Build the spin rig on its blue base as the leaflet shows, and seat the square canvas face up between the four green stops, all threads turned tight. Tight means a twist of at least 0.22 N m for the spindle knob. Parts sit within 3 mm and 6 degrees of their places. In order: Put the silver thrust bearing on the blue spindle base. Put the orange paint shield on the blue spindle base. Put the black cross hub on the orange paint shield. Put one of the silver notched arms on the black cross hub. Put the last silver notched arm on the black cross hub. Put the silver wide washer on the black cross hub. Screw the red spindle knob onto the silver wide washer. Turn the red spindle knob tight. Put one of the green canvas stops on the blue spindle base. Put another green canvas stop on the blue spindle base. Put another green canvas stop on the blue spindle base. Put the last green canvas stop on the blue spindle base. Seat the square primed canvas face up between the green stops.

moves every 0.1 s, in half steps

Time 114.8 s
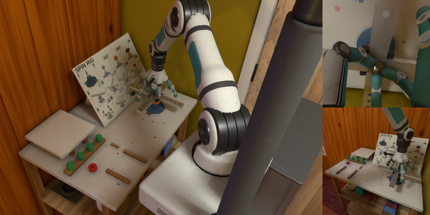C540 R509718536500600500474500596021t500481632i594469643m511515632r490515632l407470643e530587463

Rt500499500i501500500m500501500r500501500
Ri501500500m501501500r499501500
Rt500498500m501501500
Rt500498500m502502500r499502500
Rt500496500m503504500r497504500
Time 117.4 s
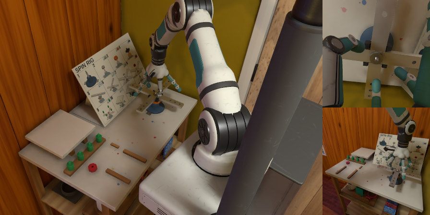C540 R509710536500600499474501596088t500449647i603467638m531542648r469543648l398467638e531582461

Rt500455504i479507512m527538503r472537503l521507512
Rt500470498
Rm507509497r493509497
hold
Rl501500500
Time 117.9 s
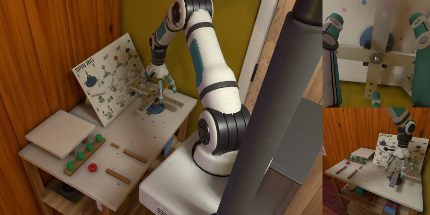C540 R509710536500600499474501596158t500410647i586472647m553572647r447572647l414472647e531582461

R493488485500494500500t500506500i497501500m498498500r502498500l504501500
R479472463500482500500t500510500i493502500m496495500r504495500l507502500
R462458438502466501500t500511500i491503500m494492500r506492500l509503500
R451450415502454501500t500509499i490503499m494492499r506492499l509503499
R444452400500448500500t500506499i490503499m494492499r506492499l510503499
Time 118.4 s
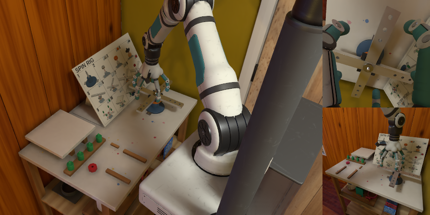C540 R502703524500600500453500588141t500423647i575475647m546564647r453564647l425476647e528572452

R438460394498444499500t500505500i490503500m494492500r506492500l510503500
R436474393498442499500t500505500i490503500m494491500r506492500l510503500
R436488391500440500500t500506500i490504500m494491500r507491500l510503500
R436502391500440500500t500507500i489504500m493490500r507491500l511503500
R436512391498442499500t500507500i489504500m493491500r507491500l511504500
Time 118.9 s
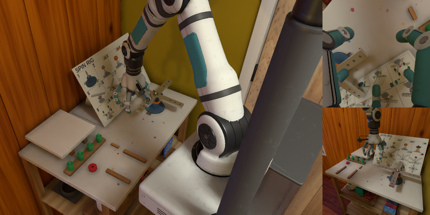C540 R484698493501600501411500547111t500433647i558481646m536550647r464550647l441481646e522560436

R438520392497442501500t500508500i489504500m493491500r507491500l511504500
R438528394497442501500t500508500i489504500m493491500r507490500l511504500
R439534394500442500500t500508500i489503500m493490500r507490500l511504500
R439538394500442500500t500508500i489503500m493490500r507490500l511503500
R441538397499444502500t500509500i489503500m493490500r507490500l511503500
